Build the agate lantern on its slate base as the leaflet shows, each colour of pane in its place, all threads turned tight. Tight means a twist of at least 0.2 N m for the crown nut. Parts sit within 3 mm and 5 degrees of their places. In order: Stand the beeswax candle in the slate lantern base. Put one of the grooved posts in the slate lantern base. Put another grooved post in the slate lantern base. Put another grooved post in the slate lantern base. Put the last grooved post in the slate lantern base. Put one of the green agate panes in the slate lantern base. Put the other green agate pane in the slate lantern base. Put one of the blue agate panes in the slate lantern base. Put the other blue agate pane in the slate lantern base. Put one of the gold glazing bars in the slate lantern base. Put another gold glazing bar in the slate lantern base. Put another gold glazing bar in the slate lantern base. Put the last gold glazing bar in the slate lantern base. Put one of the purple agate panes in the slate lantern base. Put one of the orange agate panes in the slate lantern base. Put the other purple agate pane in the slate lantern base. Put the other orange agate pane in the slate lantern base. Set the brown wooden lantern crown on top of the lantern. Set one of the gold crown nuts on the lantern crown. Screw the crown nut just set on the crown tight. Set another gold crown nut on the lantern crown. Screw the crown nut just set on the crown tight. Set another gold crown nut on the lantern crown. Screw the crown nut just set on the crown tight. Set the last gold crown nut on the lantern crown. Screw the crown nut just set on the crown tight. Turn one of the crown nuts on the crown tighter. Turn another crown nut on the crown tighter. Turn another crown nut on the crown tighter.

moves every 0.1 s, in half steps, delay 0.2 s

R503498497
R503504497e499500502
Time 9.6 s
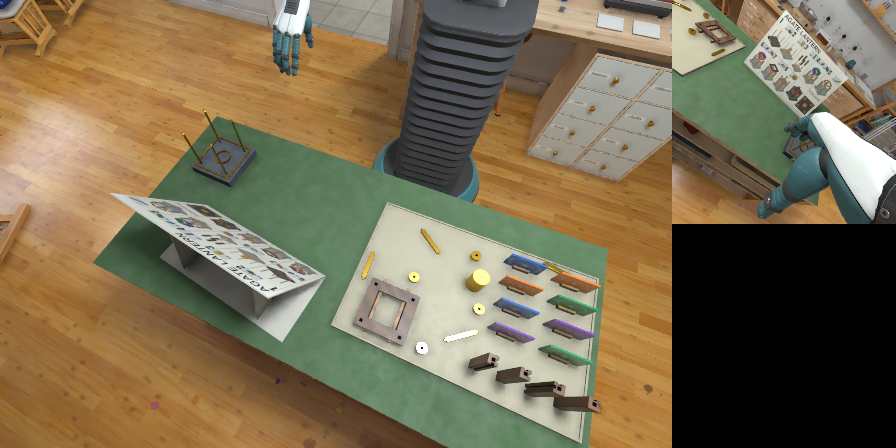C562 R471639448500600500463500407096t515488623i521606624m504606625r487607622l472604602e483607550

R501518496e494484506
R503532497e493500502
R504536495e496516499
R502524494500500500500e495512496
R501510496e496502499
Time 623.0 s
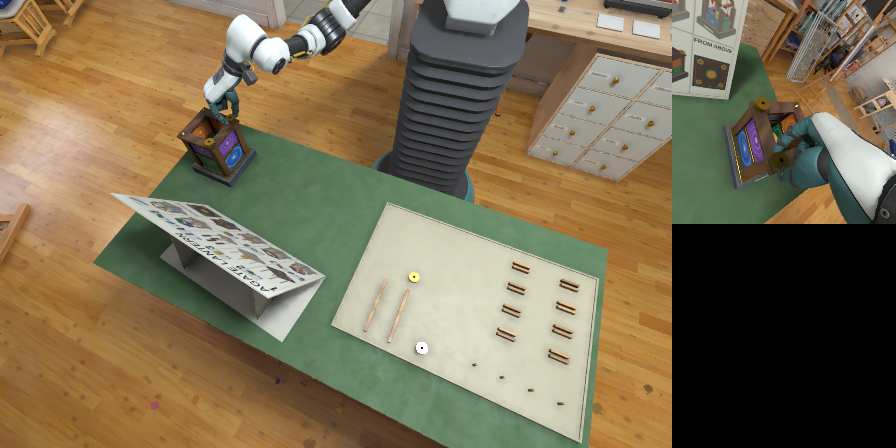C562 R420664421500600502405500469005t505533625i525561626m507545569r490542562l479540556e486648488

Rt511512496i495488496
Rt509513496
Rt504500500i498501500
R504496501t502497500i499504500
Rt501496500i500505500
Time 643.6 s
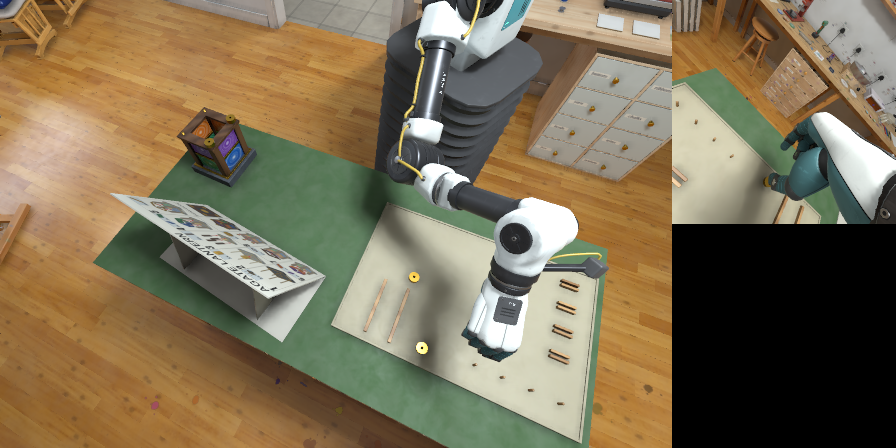C562 R563656274498600501479501402022t515522625i515573626m506544574r490540566l479539559e537645364

hold
hold
hold
hold
hold
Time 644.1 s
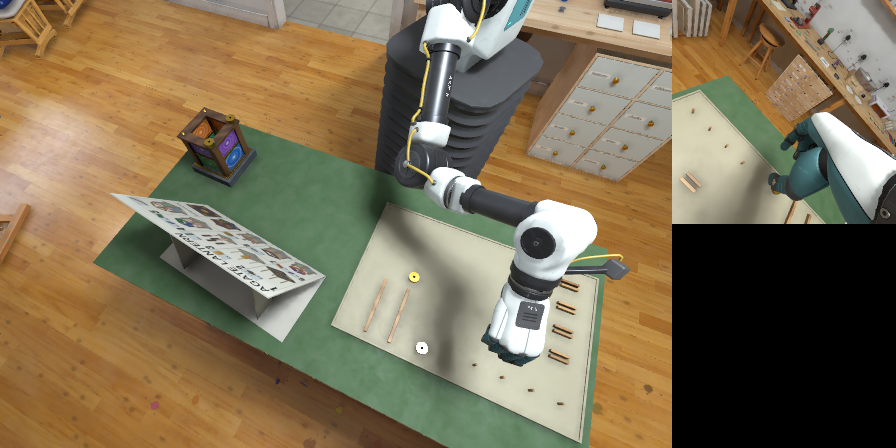C562 R568656273498600501482500402022t515522625i515573626m506544574r490540566l479539559e542645361

R478516504500506500500
R451538508500514500500
R426558511499522498500
R414572509499526498500
R415586510498526499500
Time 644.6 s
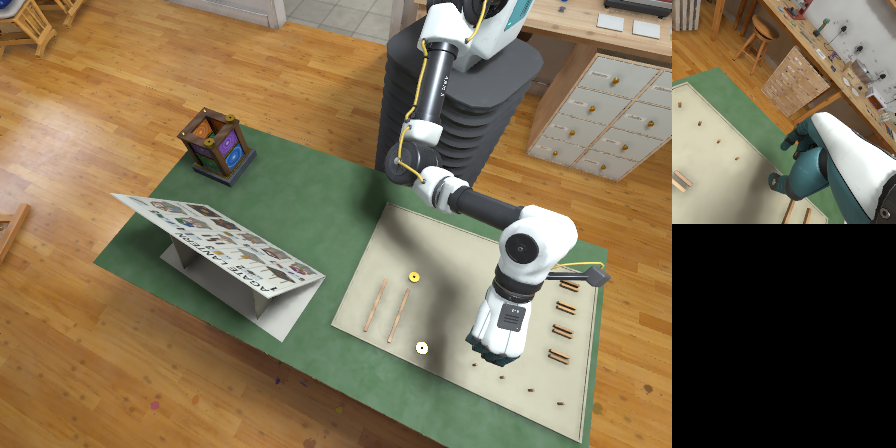C562 R561662273498600501475501403022t515522625i515573626m506544574r490540566l479539559e536645363

R426594511498524499500
R445592508498518499500
R465580504498510499500
R484560504500504500500
R497536503
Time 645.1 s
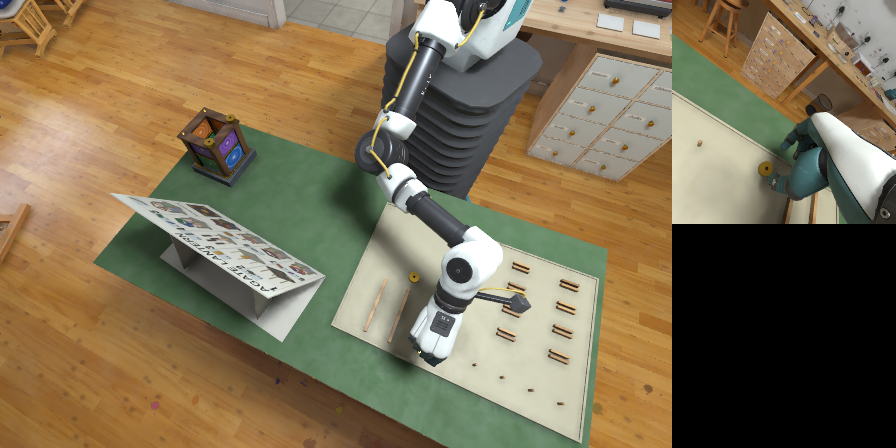C562 R542686275500600500456500410022t515522625i515573626m506544574r490540566l479539559e520646371

R501514502
hold
hold
hold
hold
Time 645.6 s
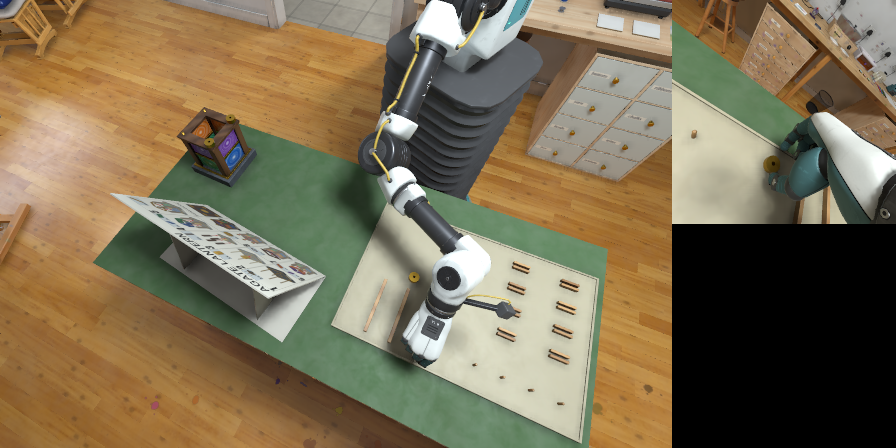C562 R541694275500600500455500411022t515522625i515573626m506544574r490540566l479539559e522649373

hold
R502494501
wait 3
R501510504
R499524504
R499530504
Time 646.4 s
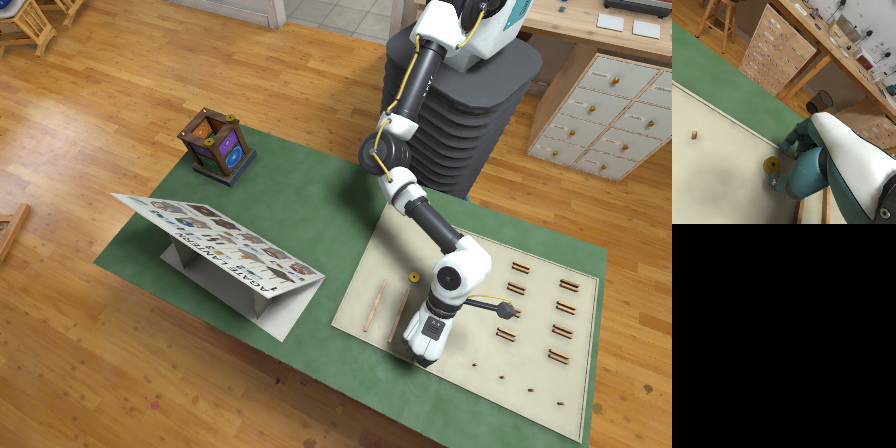C562 R541694275500600500455500411022t515522625i515573626m506544574r490540566l479539559e522649373

R501524502
R501512502
hold
hold
hold
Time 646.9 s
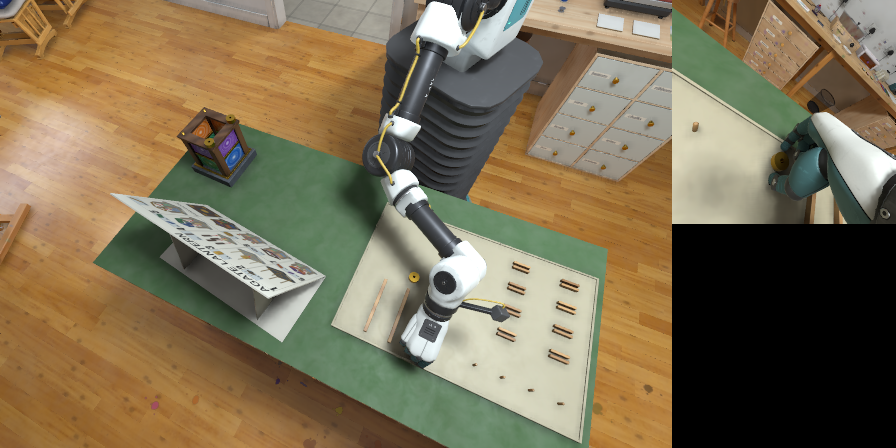C562 R541700275500600500455500410022t515522625i515573626m506544574r490540566l479539559e525652374

Rt501507500i500495500
hold
Rt500507500i500495500
Rt500506500i500494500
Ri500494500
Rt500502500i500494500
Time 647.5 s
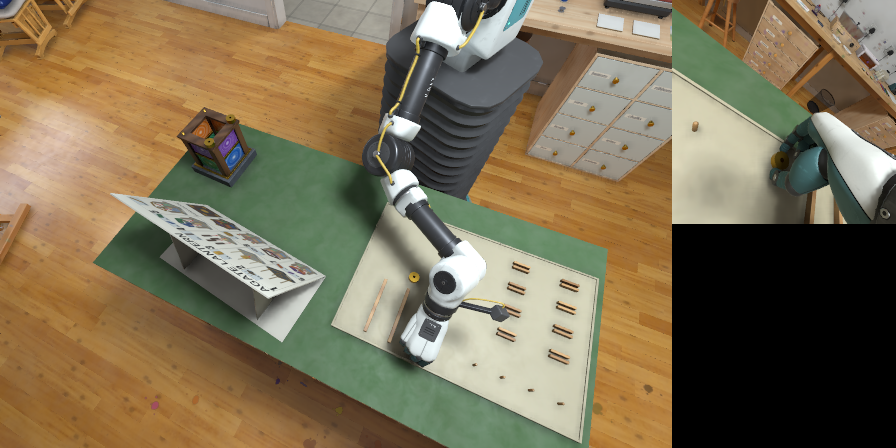C562 R541700275500600500455500411012t515528625i515568626m506544574r490540566l479539559e525652375

Rt500504498i500496498
Rt500509497i501492497m500500498r500500498l500500498
Rt501514496i502489496m500500497r500500497l501500497
hold
R501486502t501512497m500500497r500500497l501501497
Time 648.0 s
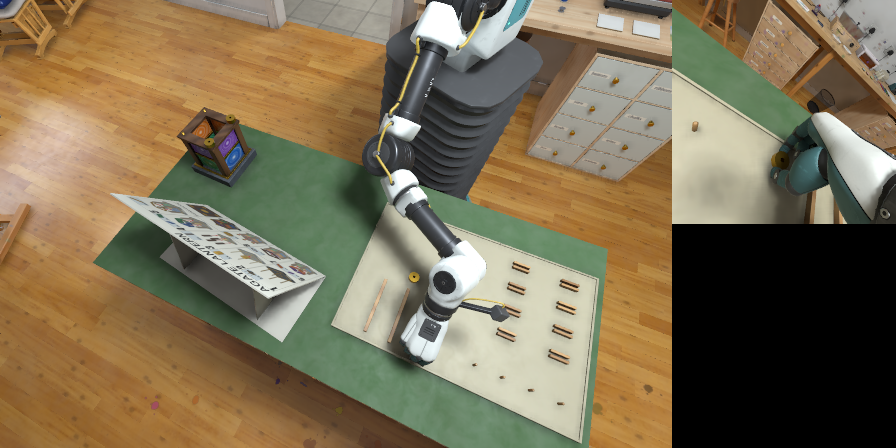C562 R541700275500600500455500411009t515530624i515565625m507544573r490540565l478539559e525652374

R501466502m500500497r500500497
R499438502m500500497l500500498
R499408502m500500497r500500497l500500498
R499386502
R501374502m500500497r500501497l500501498
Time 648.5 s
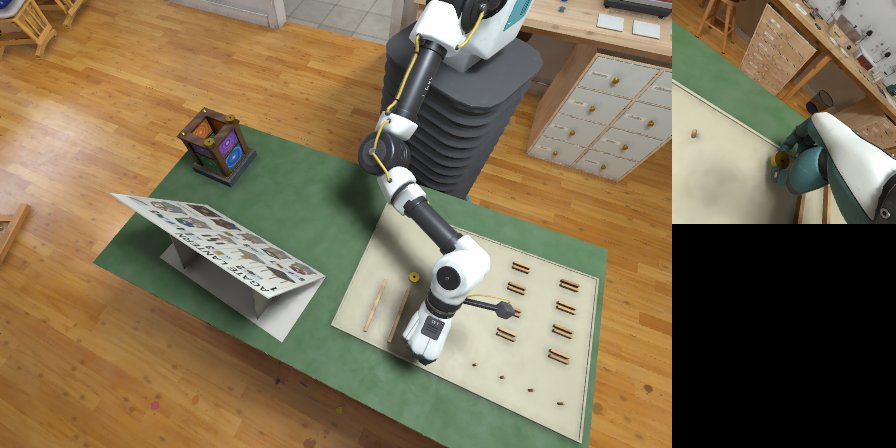C562 R541692275500600500455500411009t515531624i516565625m507544569r490540561l479540555e522650374

R501368502
R501368502m500500497r500501498l500501498
R499378502
R501402502
R501438502m500501498r500501499l500501499
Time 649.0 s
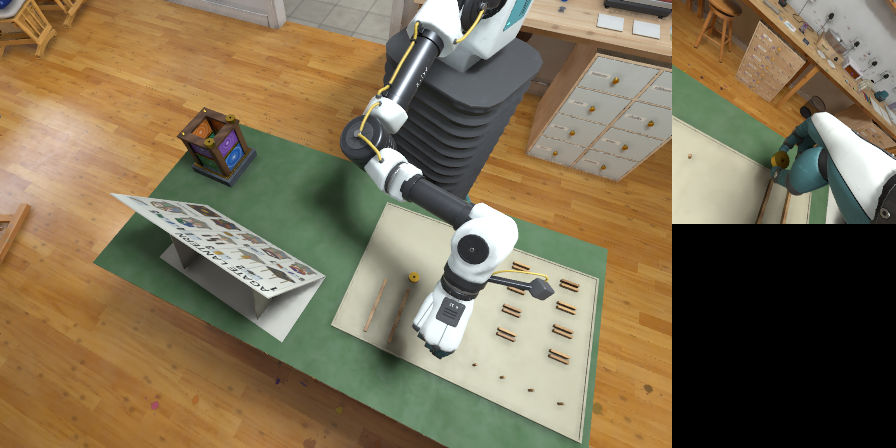C562 R541659275500600500455500411009t515531624i516565625m507544565r490541557l478541552e512632367

R499472502
R499490502
Rr499502499
hold
hold
hold
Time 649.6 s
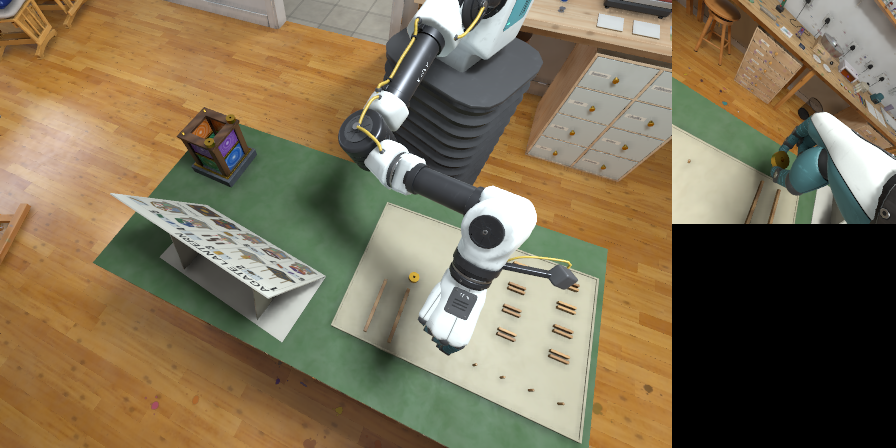C562 R541649275500600500455500411009t515531624i516565625m507545562r490543556l478542551e511626364

R501498502
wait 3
B499500498
B497500492
B495500483
B492499473
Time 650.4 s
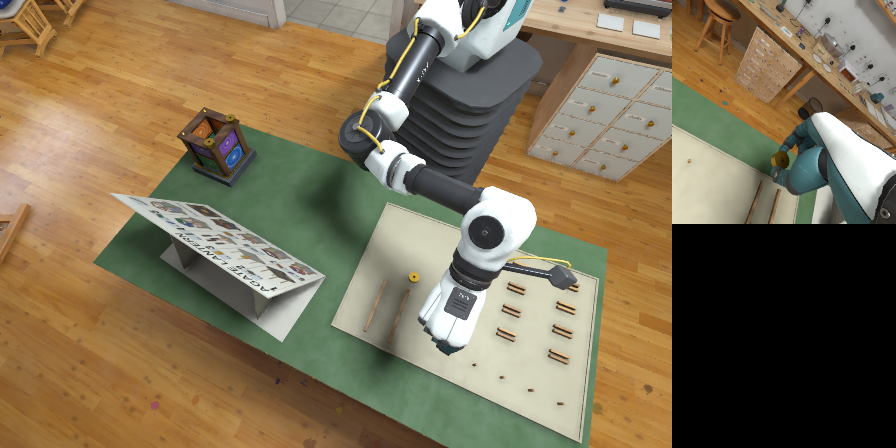C562 R540649275500600500455500411009t515531624i516565625m507545562r490543556l478542551e511626364

B489499464
B487499456
B485499449
B482499442
B480499435
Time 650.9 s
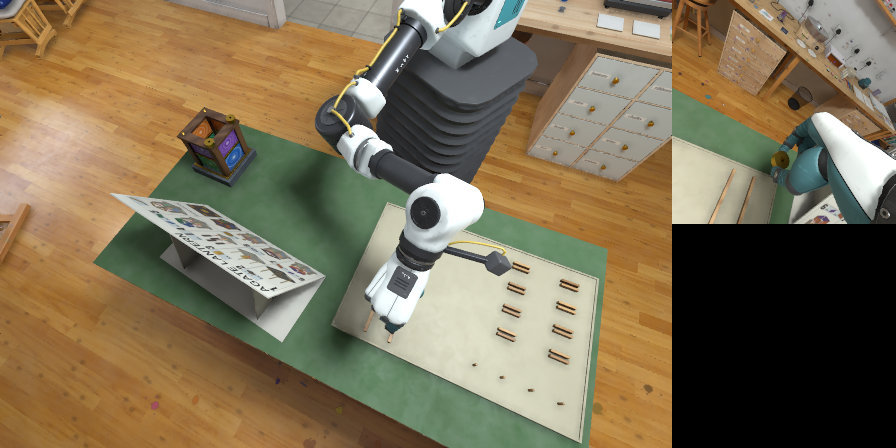C562 R516649285500600500445500416009t515531624i516565625m507545562r490543556l478542551e497626377

B478499429
B477499425
B476500422
B476500421
B476499419
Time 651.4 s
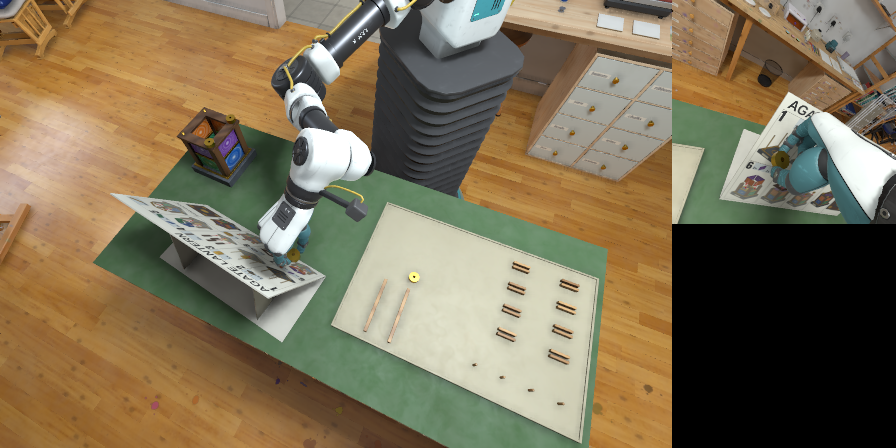C562 R468649316500600500426500432009t515531624i516565625m507545562r490543556l478542551e472626410

B475499417
B475499418
B476499421
B477499424
B478500429
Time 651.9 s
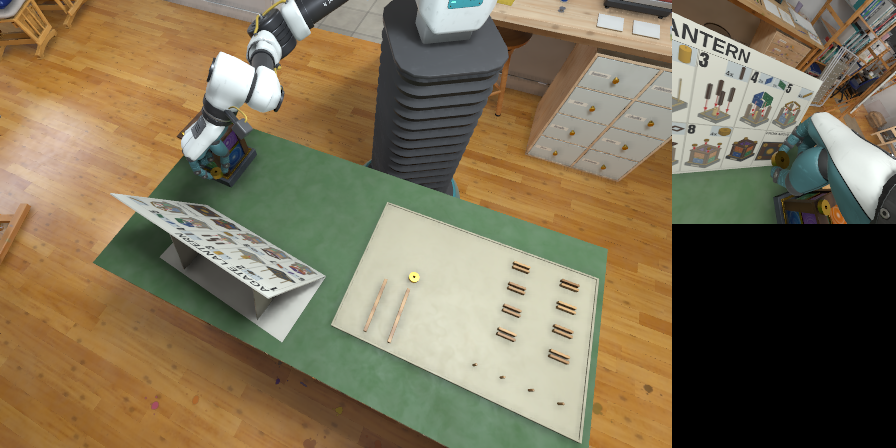C562 R422649369500600500409500458009t515531624i516565625m507545562r490543556l478542551e454626457

B480500434
B482499441
B484499448
B486499454
B489499463
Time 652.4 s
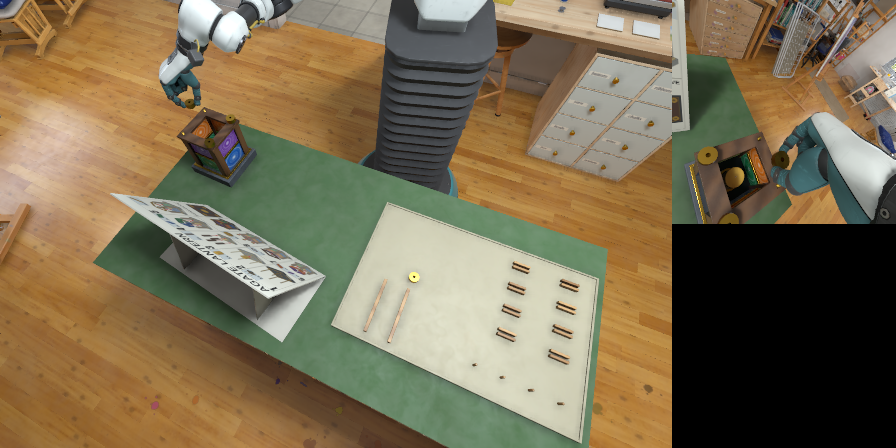C562 R397649424500600500402500482009t515531624i516565625m507545562r490543556l478542551e450626500

B492499472
B495500481
B497500490
hold
hold
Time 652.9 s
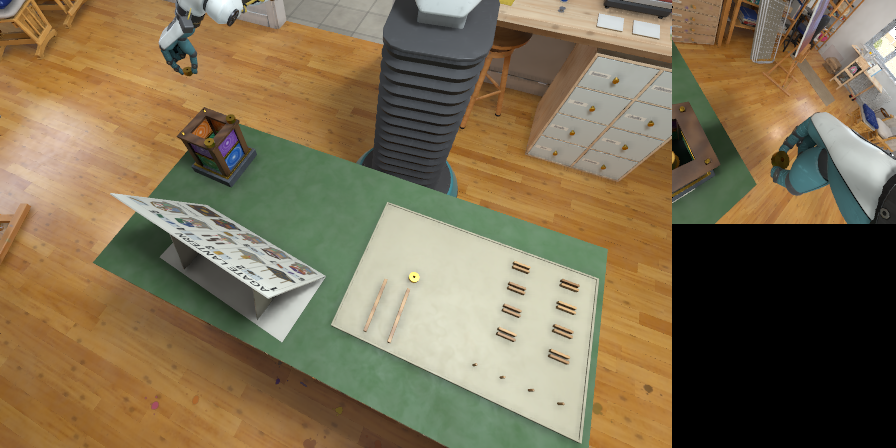C562 R390649453500600500400500495009t515531624i516565625m507545562r490543556l478542551e453626521

hold
hold
hold
R505496497
R512498474
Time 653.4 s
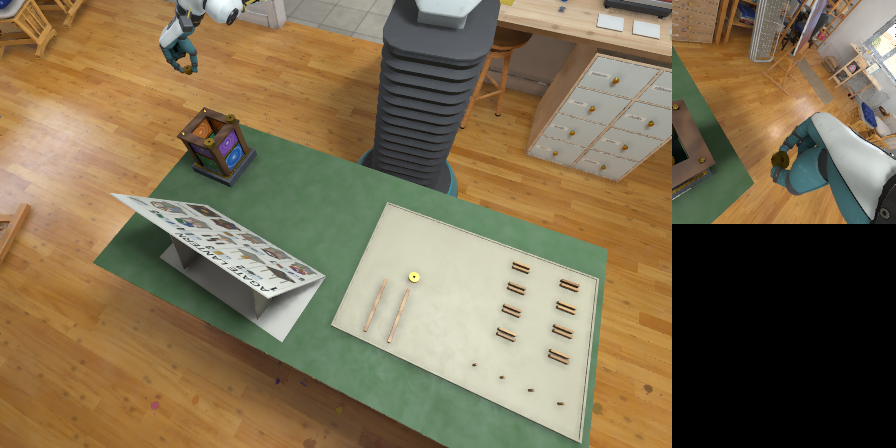C562 R389649454500600500400500496009t515531624i516565625m507545562r490543556l478542551e453626522

R523502446
R536510417502498501500
R543516402
R538530418
R526544449
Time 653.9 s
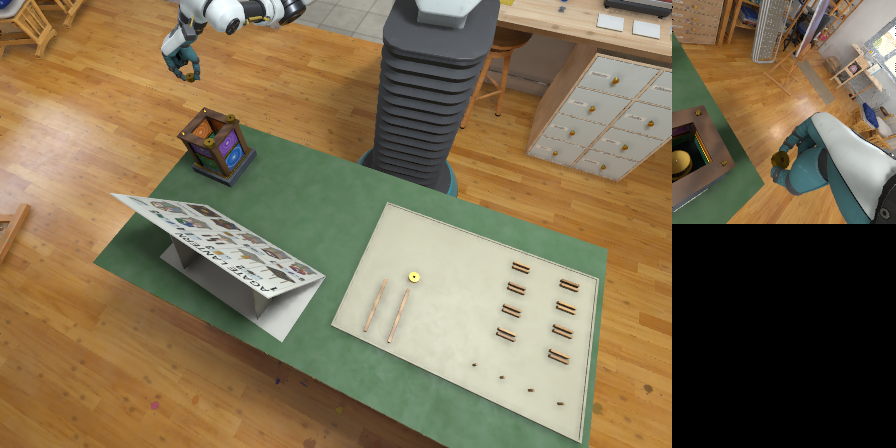C562 R393650444500600500400500495009t515531624i516565625m507545562r490543556l478542551e459639505

R512542481
R505530497
R501514502
hold
hold
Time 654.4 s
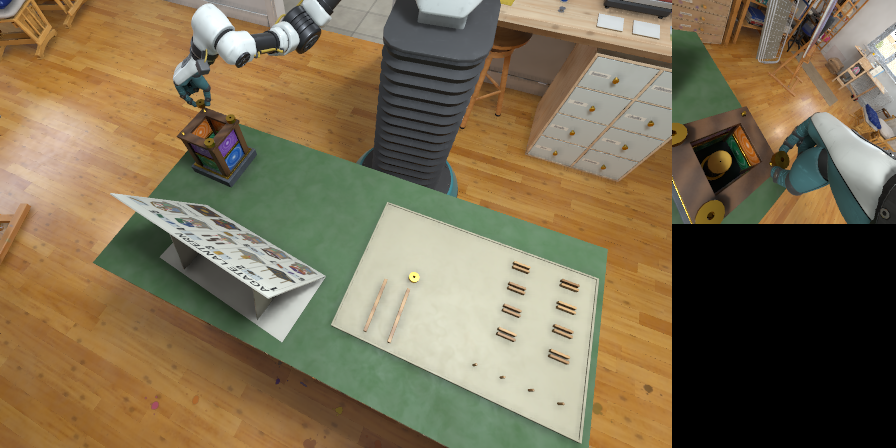C562 R399660432500600501400500495009t515531624i516565625m507545562r490543556l478542551e468647490

hold
hold
hold
hold
R503494505
hold
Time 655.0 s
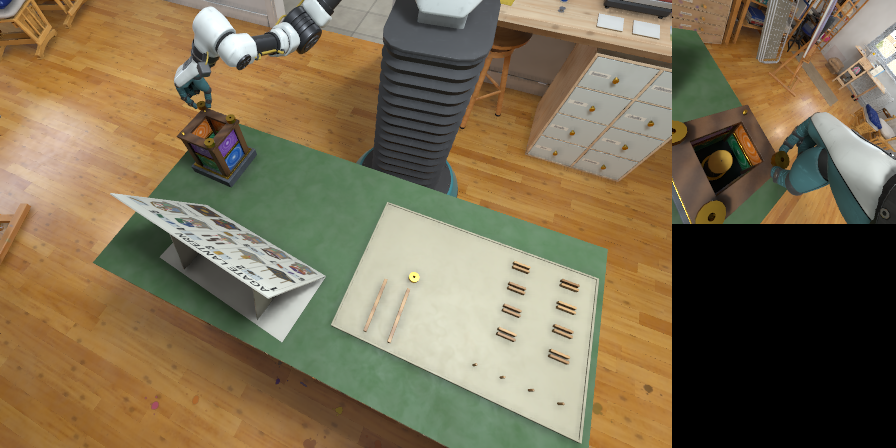C562 R399661431500600501400500495009t515531624i516565625m507545562r490543556l478542551e468647490

hold
hold
R502496501502500501500
R502498499
R502498499502500499500t502511497
hold
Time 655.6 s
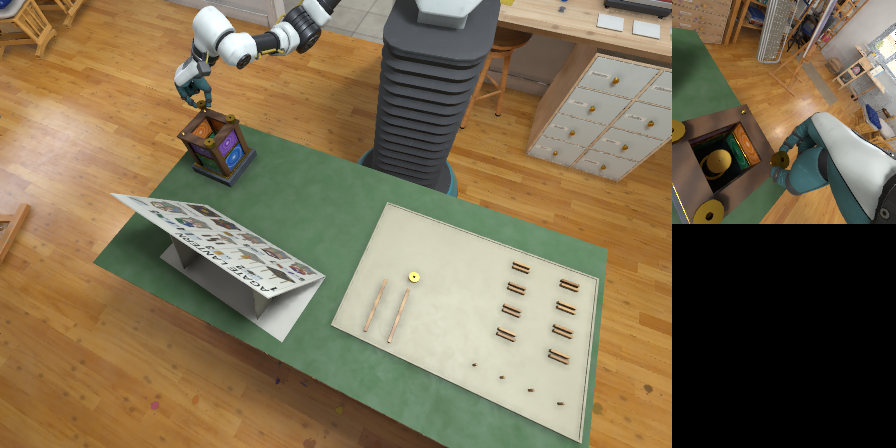C562 R399661432500600501400500495009t515531624i516565625m507545562r490543556l478542551e468647491

R502498501
R504502501
R504506501
R504506501
R502504501
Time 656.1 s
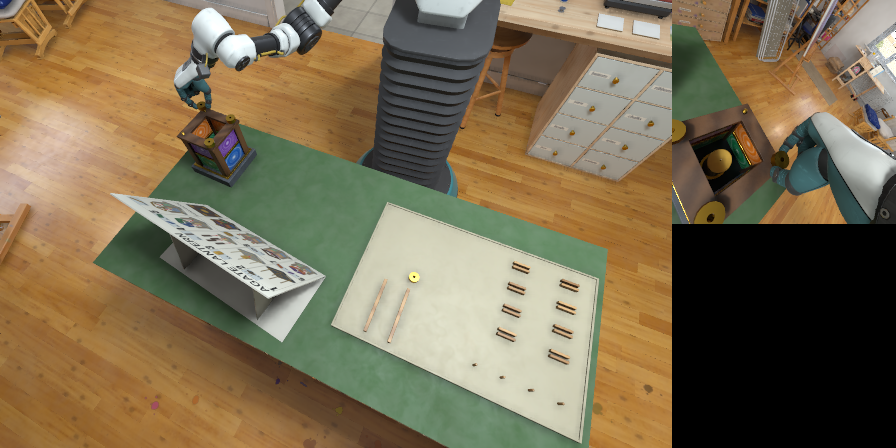C562 R399662432501600503400501495009t516531624i516565625m507545562r490543556l478542551e469647489

hold
R502496501
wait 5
Rt501513497i502487497
R503496503t501505499i501496499m500500501r500500501l500500501
Rt500495500i500505500m500500502r500499502l500499502
Rt498495500i502505500m500500503
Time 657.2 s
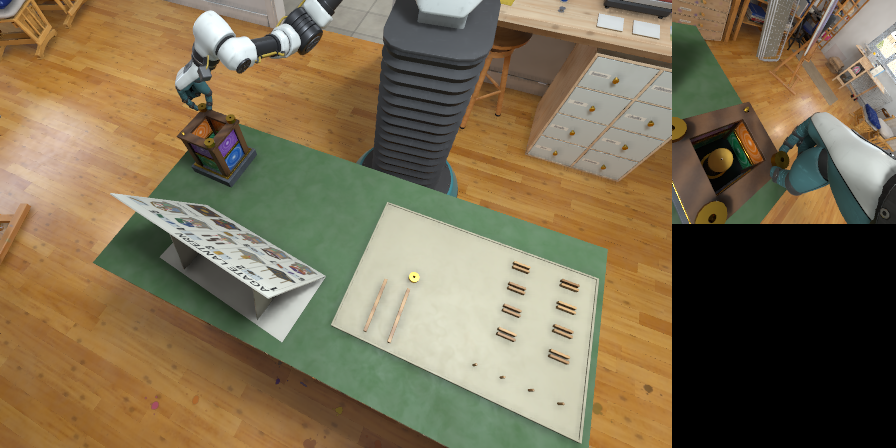C562 R399663431501600503400501495009t516530624i516565625m507545562r490543556l478542551e469647489

Rt492497500i507503500m500500503r500499502l501499502
Rt487502500i512498500r500500502
Rt485507500i513494500m500500502r500500502l501500502
Rt491508500i509492500
Rt499510500i501491499m500499502r500500501
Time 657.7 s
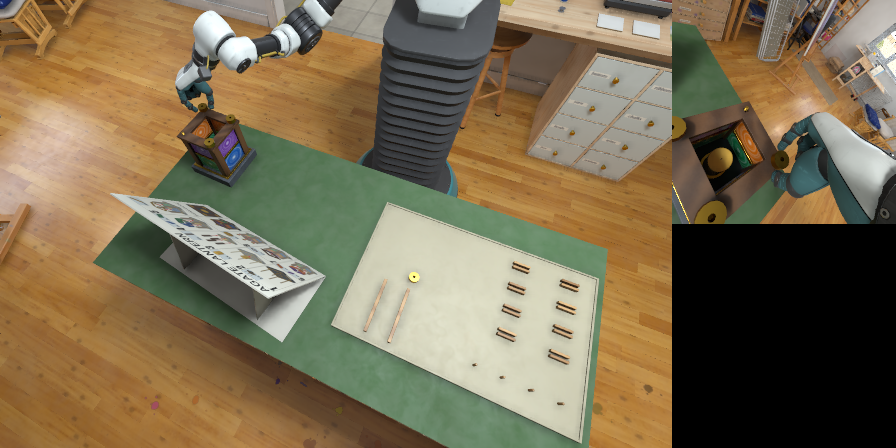C562 R399663432501600503400501495015t509527625i523569625m507545566r490542559l478541553e469648490

R502496501t507512499i495488497r500500501
Rt510513498i493487496
Rt511508499i495491497l500500501
Rt511507499i495492497
Rt511507498i494492497r500500501
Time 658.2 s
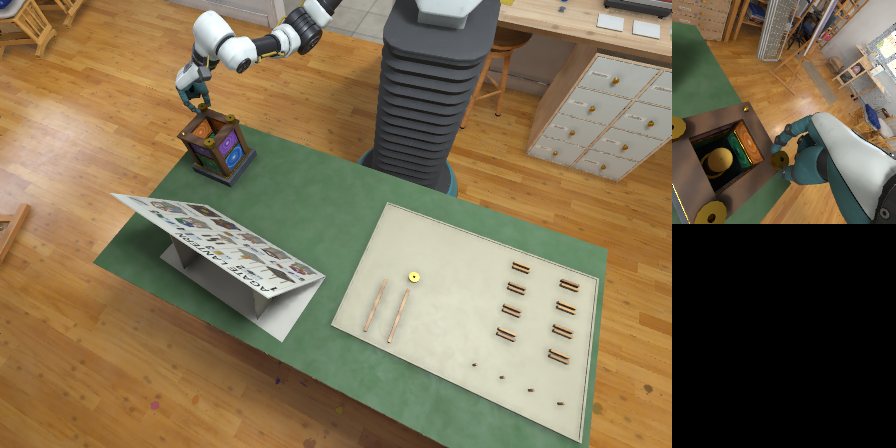C562 R399663432501600503400501495000t502537625i529559625m507544568r490542561l478541555e469648490

Rt512508497i493492496
Rt512509497i493491496m500500501
Rt513510496i494490496
Rt512512496i495489496
Ri496489496
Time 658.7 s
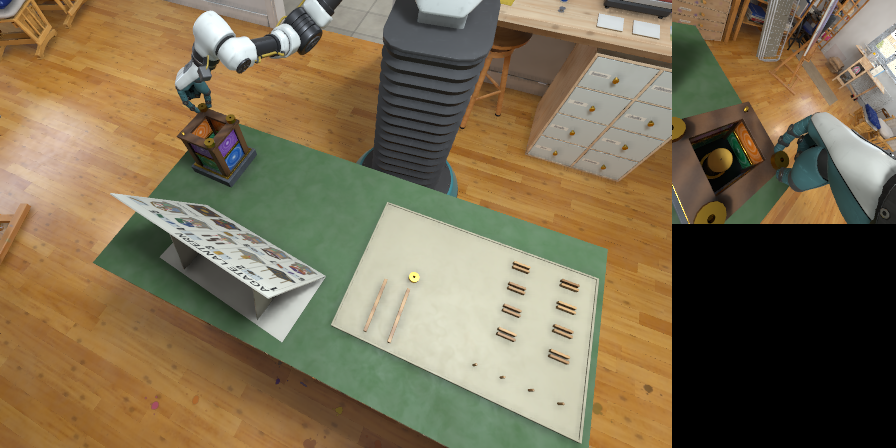C562 R398663432501600503400501495006t507532625i523562625m507544568r490542561l478541555e469648490

Rt509514496
Rt504500500i498502500
Rt503496499i499505500
Rt500496500
Rt495497500i504503500
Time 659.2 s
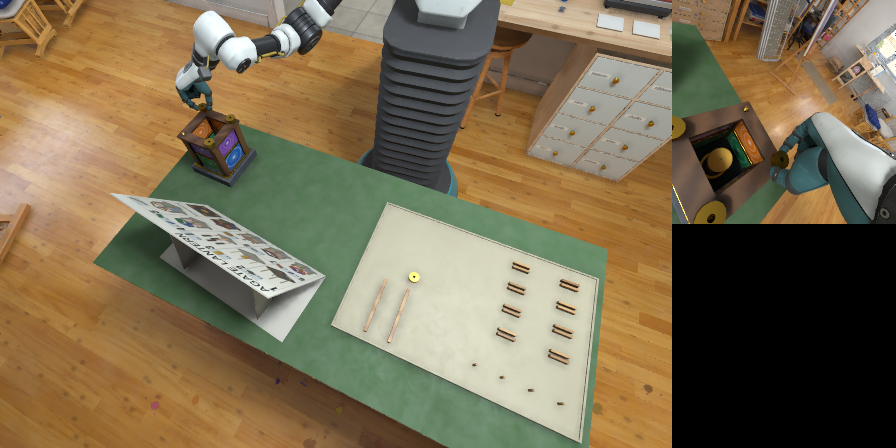C562 R398663432501600503400501495009t517530625i515565625m507544569r490542561l478541555e469648490

Rt488501500i511499500
Rt484505500i515495500
Rt486507500i513493500
Rt495509500i505492500
Rt504512499i497489498
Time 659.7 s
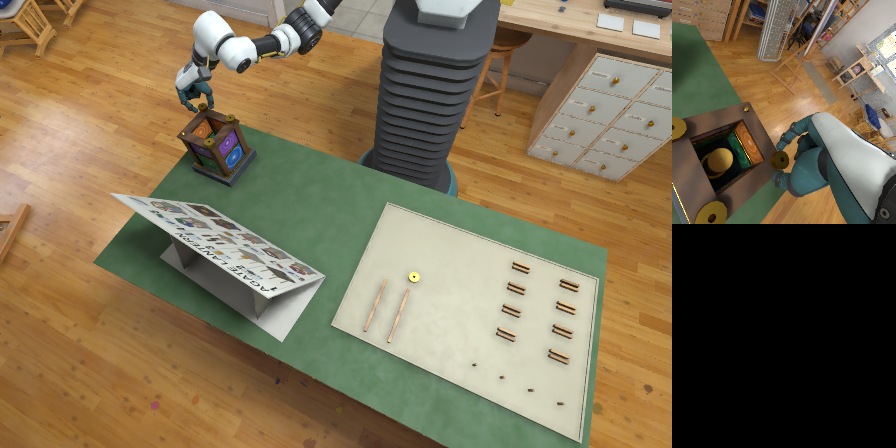C562 R398663432501600502400501495013t507528625i525567625m507544569r490542561l478541555e469648490

Rt510513498i493487496
Rt511508499i494490497
hold
Rt511508499i494492497
Rt511508498i493492496
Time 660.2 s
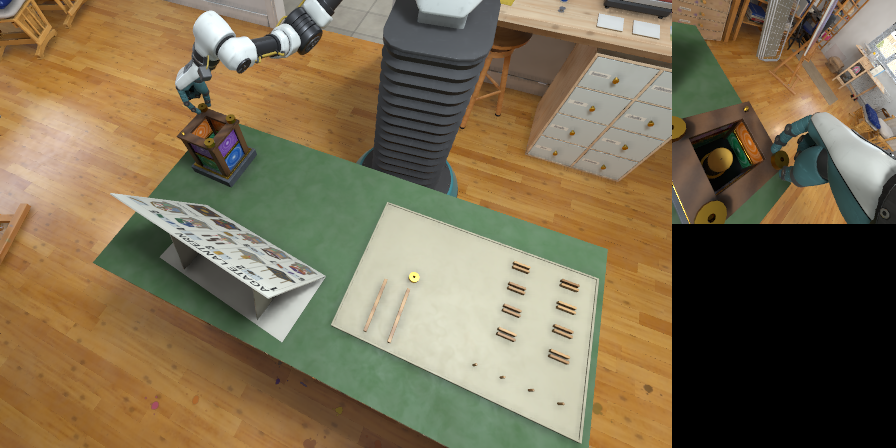C562 R399663432501600503400501495001t503536625i529559625m507544569r490542561l478541555e469648490

Rt512509497i493491496
Rt513510496i494490496
Rt512512496i494489496
Rt512513496i495489496
hold
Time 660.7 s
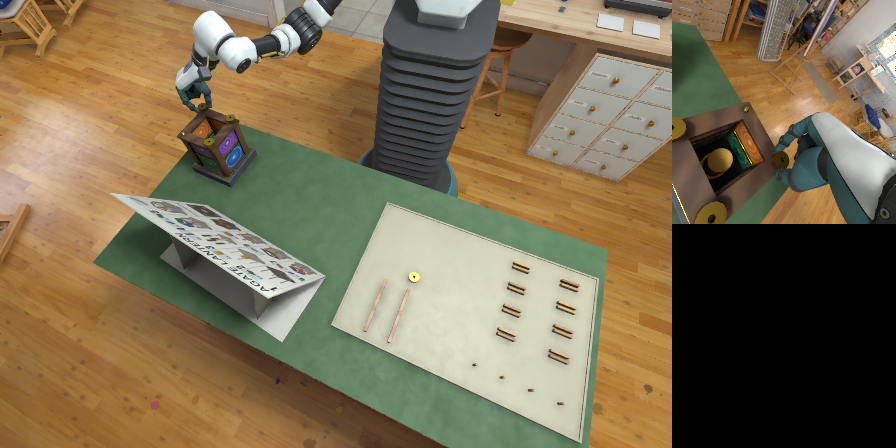C562 R398663432501600502400501495007t508531625i522563625m507544569r490542561l478541555e469648490

Rt505500500i498501500
Rt502497499i498503500
Rt501496499i498505500
Rt497497500i501503500
Rt491499500i508501500
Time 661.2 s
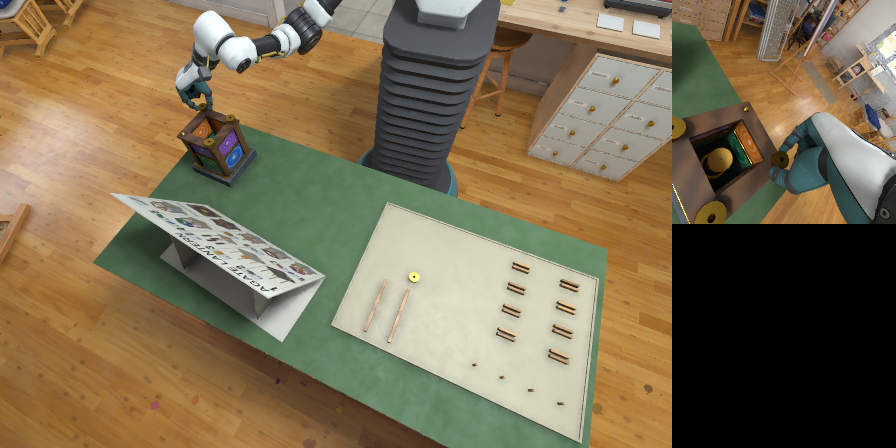C562 R398663432501600503400501495011t517529625i515566625m507544569r490542561l478541555e469648490

Rt485503500i514496500
Rt485507500i515493500
Rt491508500i508492499
Rt501511499i500491498
Rt508513499i494488497
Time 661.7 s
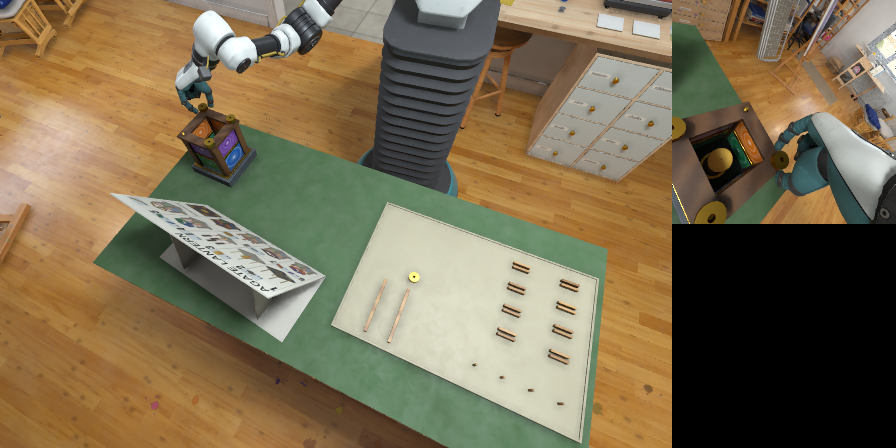C562 R398663432501600503400501495011t504529625i528566626m507544569r490542561l478541555e469648490

Rt510513498i493488497
Rt511508499i495491497
Ri495491497
Rt512508498i495491496
Rt512509497i493491496
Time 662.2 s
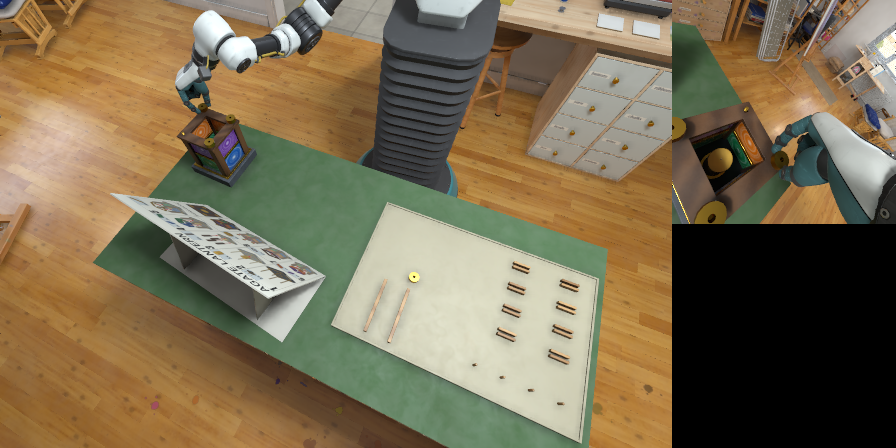C562 R399663432501600502400501495001t503536625i528560625m507544569r490542561l478541555e469648490

Rt513510497i493491496
Rt513511496i494490496
Rt512512496i495489496
Rt510513496i496488496
Rt508514496
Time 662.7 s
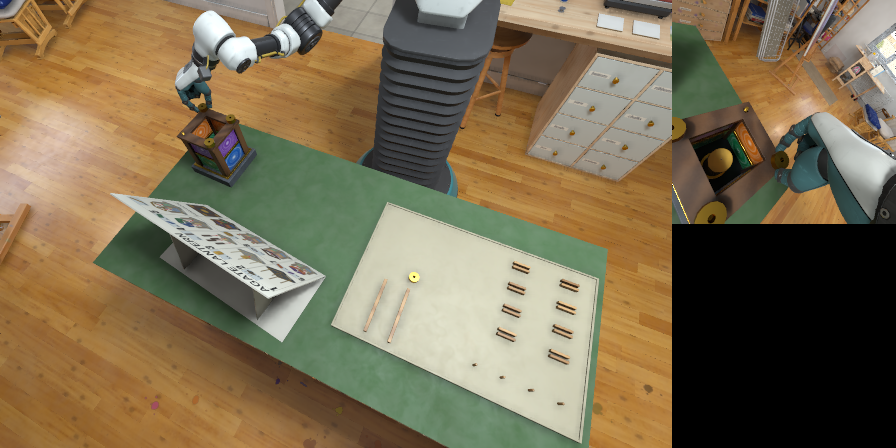C562 R398663432501600502400501495008t510531625i521563625m507544569r490542561l478541555e469648490

Rt503499500i498502500
Rt502496499i499505500
Rt499496500i500505500
Rt494498500i506502500
Rt487502500i512498500
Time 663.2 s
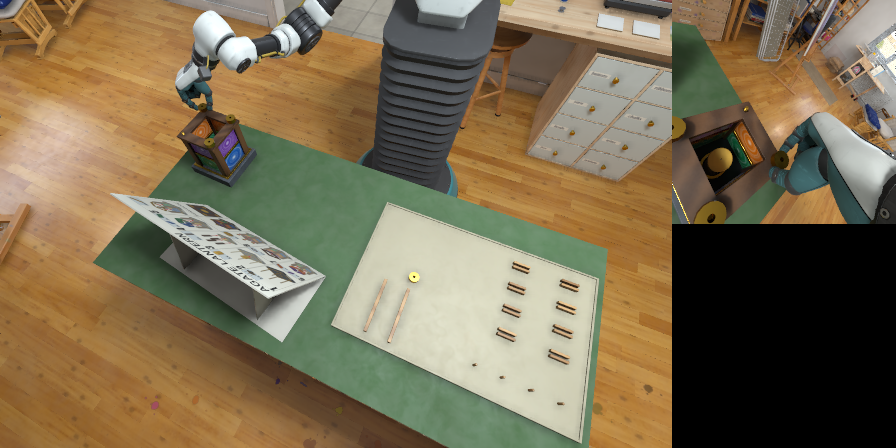C562 R398663432501600503400501495012t517528625i515566625m507544569r490542561l478541555e469648490

Rt484506500i515494500
Rt488508500i511493500
Rt497509500i503492499
Rt506512499i496489498
Rt510513498i493487496
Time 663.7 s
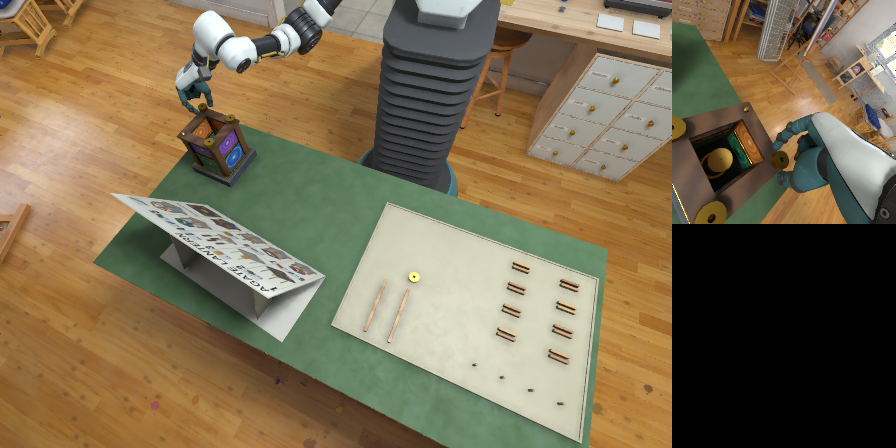C562 R398663432501600503400501495008t501531625i530564625m507544569r490542561l478541555e469648490

Rt511508499i494490497
Rt511508499i495491497
Rt511508498i494491497
Rt512509497i494491496
Rt512509497i493491496
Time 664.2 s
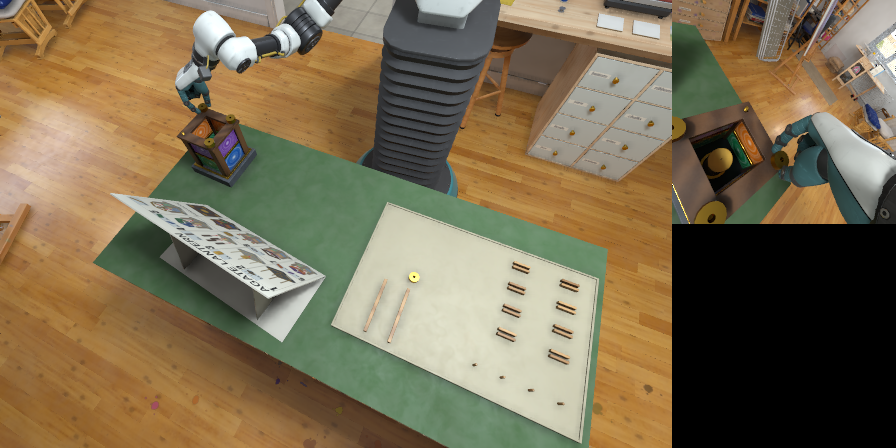C562 R398663432501600502400501495002t504535625i528560625m507544569r490542561l478541555e469648490

Rt512511497i494490496
Rt512512496i495489496
Rt511513496i496488496
hold
Rt504500500i497501500
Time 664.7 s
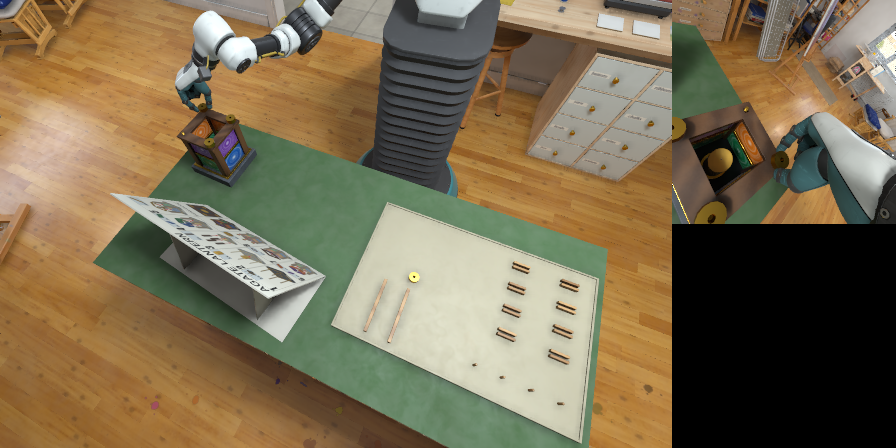C562 R398663432501600502400501495008t511531625i520564625m507544569r490542561l478541555e469648490

Rt502497500i498504500
Rt501496500i499505500
Rt497497499i503503499
Rt490500499i510500499
Rt484504500i514496500
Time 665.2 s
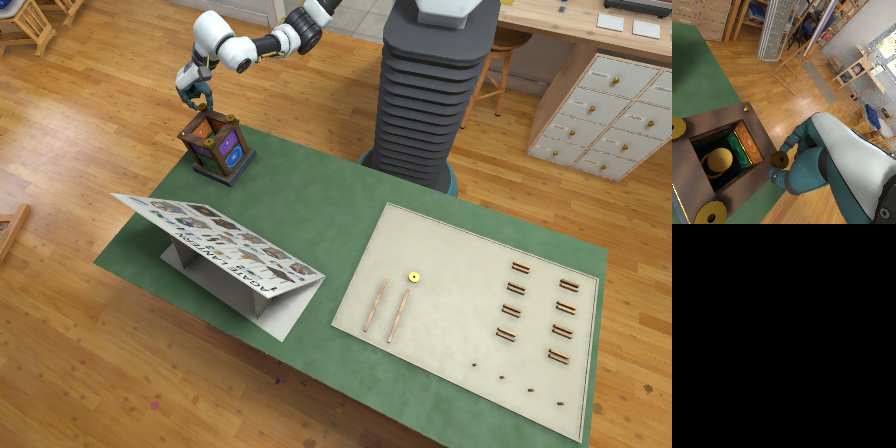C562 R399663432501600503400501495013t517528625i515568625m507544569r490542561l478541555e469648490

Rt485507500i513493500
Rt493509500i507492500
Rt503511499i499490498
Rt509513498i494488497
Rt511509499i493490497
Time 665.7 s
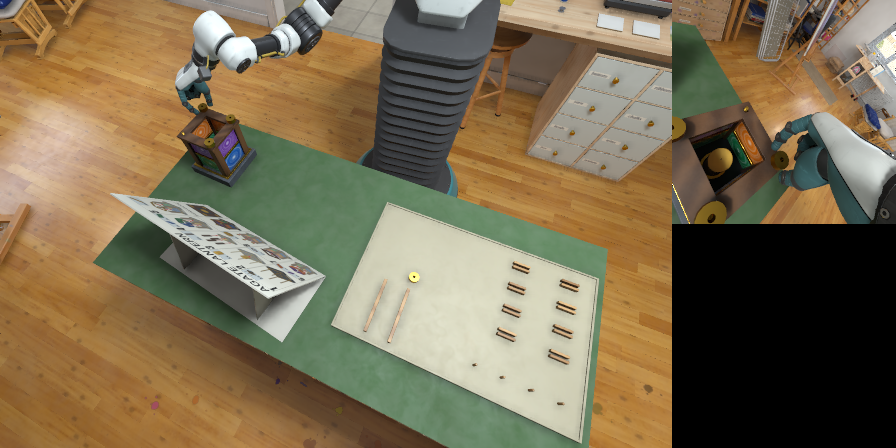C562 R398663432501600503400501495006t500532625i531562625m507544569r490542561l478541555e469648490

hold
Rt511508499i495491497
Rt511508498i494491497
Rt512509497
Rt513510496i493491496
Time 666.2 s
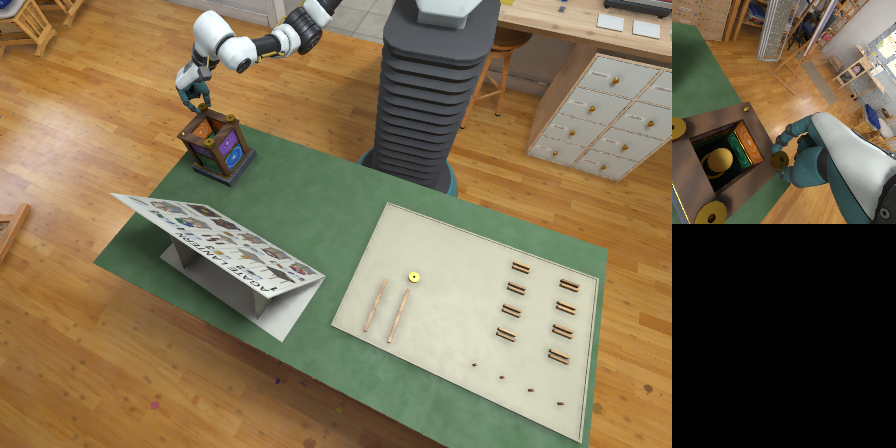C562 R398663432501600502400501495002t504535625i527560625m507544569r490542561l478541555e469648490

Rt513511496i494490496
Ri494489496
Rt510514496
Rt505501500i497500500
Rt503498500i498503500
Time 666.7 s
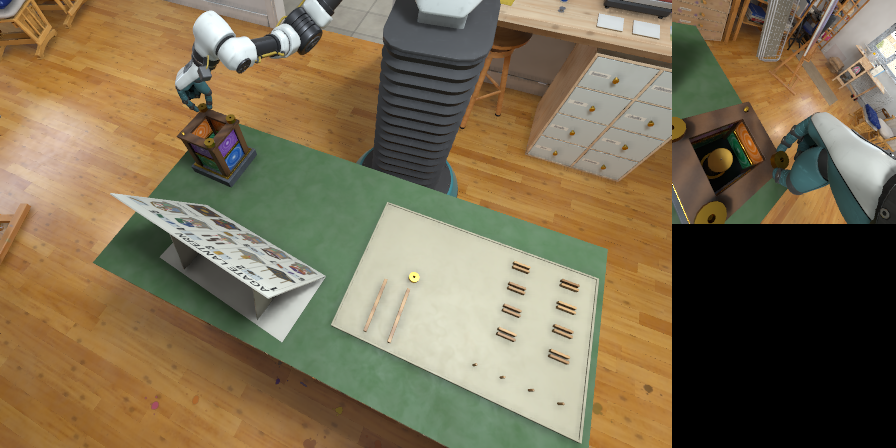C562 R398663432501600502400501495009t513530625i518564625m507544569r490542561l478541555e469648490

Rt502496500i499505500
Rt499497499i501504499
Rt492498500i507502500
Rt486503500i513497500
Rt484506500i514493500
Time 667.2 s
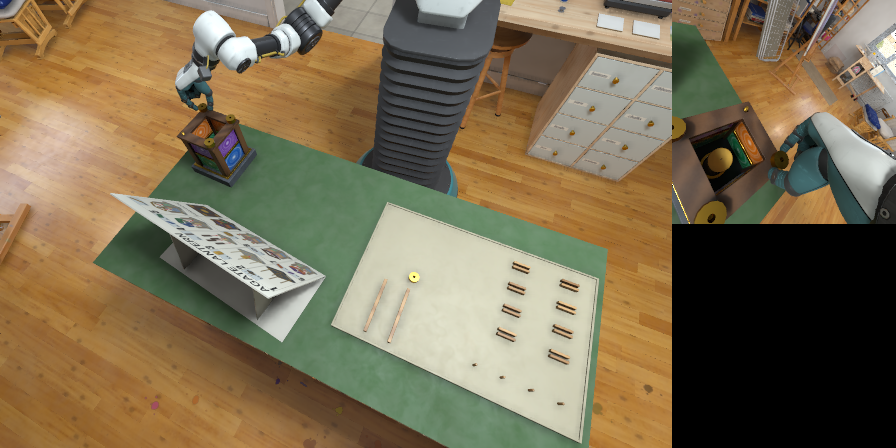C562 R398663432501600503400501495014t518527625i515569625m507544569r490542561l478541555e469648490

Rt490508499i510492499
Rt499510500i502491499
Rt506512499i495489498
Rt510513499i493487497
Rt511508499i494491497
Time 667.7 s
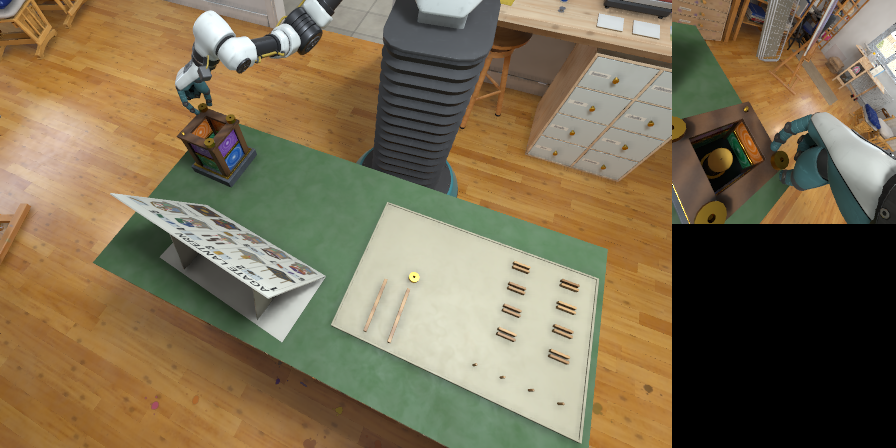C562 R398663432501600503400501495004t501534624i531561625m507544569r490542561l478541555e469648490

hold
Rt511508498i494492496
Rt512509497i494491496
Rt512510497i493491496
Rt513511496i494490496
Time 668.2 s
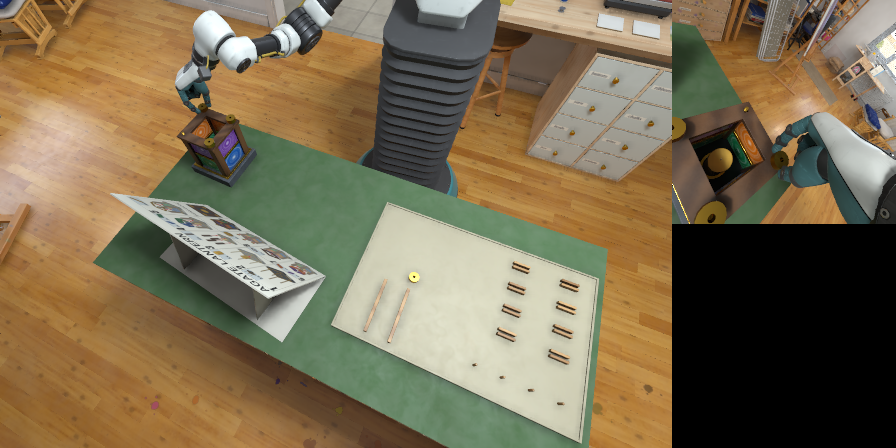C562 R398663432501600502400501495003t504534625i527560625m507544569r490542561l478541555e469647490

Rt512512496i494489496
Rt511513496i496488496
hold
Rt504499500i498501500
Rt502496499i498504500
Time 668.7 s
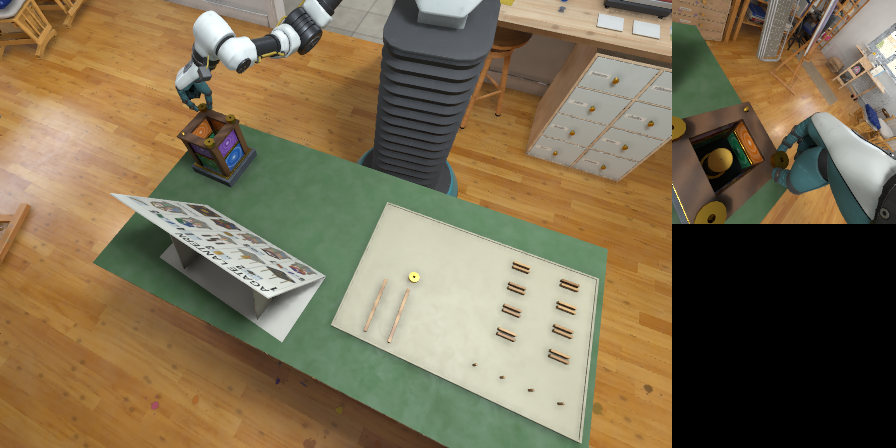C562 R398663432501600503400501495009t514530625i517564625m507544569r490542561l478541555e469648490

Ri499505500
Rt495497500i504503500
Rt488501500i510500500
Rt484505500i515495500
Rt487508500i513493500
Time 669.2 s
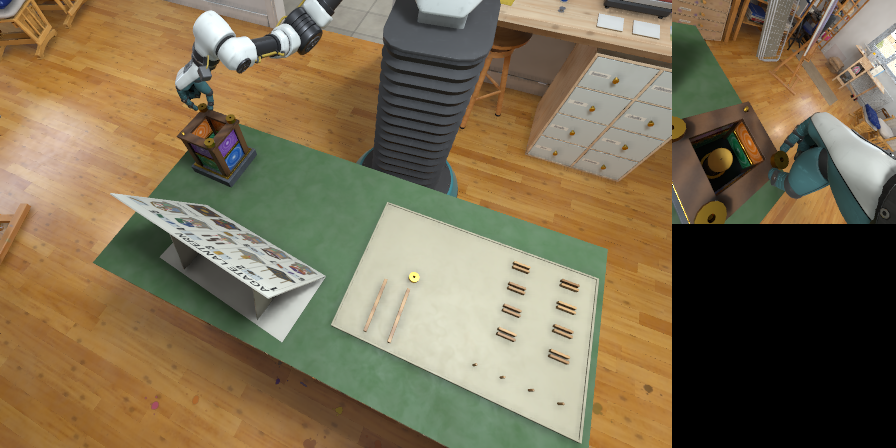C562 R398663432501600503400501495015t517526624i516569625m507544569r490542561l478541555e469648490

Rt495509500i505492499
Rt504511499i497489498
Rt510513498i493487496
Rt511509499i494490497
Rt511508499i495491497
